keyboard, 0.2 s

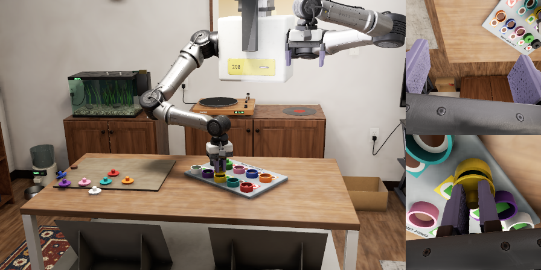R 46 633 1579, 0 100 0, -97 0 -25, 15. L 325 203 1406, 0 100 0, -93 0 37, 94. Base. Camera 705, -1 30 95, 100 3 0

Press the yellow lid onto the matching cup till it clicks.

R> f1 x7
